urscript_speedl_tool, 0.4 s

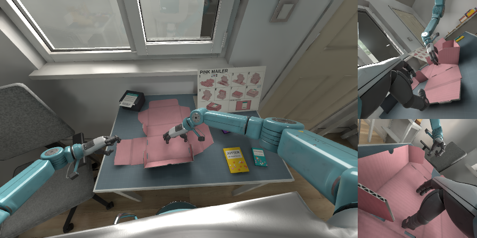R -14 637 334, -1 100 2, -100 0 -6, 83, tips 15 -2 124, 21 95 126, 4 96 125. L -302 590 280, 50 81 30, -65 59 -49, 27, tips 18 -18 106, 16 -76 108, 6 -44 74. Base. Camera 654, 0 80 60, 100 0 0

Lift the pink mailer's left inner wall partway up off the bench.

speedl(in_tool([0.000, 0.000, 0.000, 0.00, 0.00, 0.00]), a=5) # right
rq_move(23) # right
set_thumb([0.000, 0.000, 0.000]) # right
set_index([0.000, 0.000, 0.000]) # right
set_middle([0.000, 0.000, 0.000]) # right
speedl(in_tool([-0.020, 0.045, 0.003, 0.00, -0.09, 0.06]), a=5) # left
rq_move(183) # left
set_thumb([-0.003, 0.002, 0.001]) # left
set_index([0.000, 0.000, 0.000]) # left
set_middle([0.000, 0.000, 0.000]) # left
set_base([0.000, 0.000, 0.000])
